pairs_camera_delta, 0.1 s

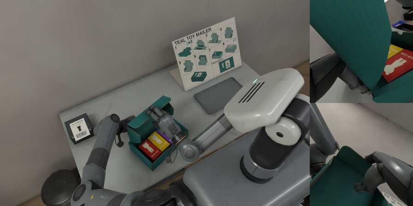R -11 63 1027, -59 -31 75, -29 -78 -56, 56, tips 16 12 123, 27 84 125, 6 85 124, -13 40 66. L -76 142 1185, 32 48 82, -68 72 -16, 85, tips 17 4 124, 28 -97 125, 6 -97 125, -13 -41 67. Base. Camera 1074, -7 -61 -79

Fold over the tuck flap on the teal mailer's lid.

R: position x=-1 y=+12 z=-18 rotation rx=-2.8 ry=+1.4 rz=-3.1 grip=-6 thumb thumb_x=+0 thumb_y=+0 thumb_z=+0 index index_x=-1 index_y=-6 index_z=+0 middle middle_x=+0 middle_y=-5 middle_z=+1 ring ring_x=+0 ring_y=+0 ring_z=+1 | L: position x=-1 y=+0 z=+0 grip=+1 thumb thumb_x=+0 thumb_y=+0 thumb_z=+0 index index_x=+0 index_y=+0 index_z=+0 middle middle_x=+0 middle_y=+0 middle_z=+0 ring ring_x=+0 ring_y=+0 ring_z=+0 | base forward=+0 left=+0 turn_left=+0.0
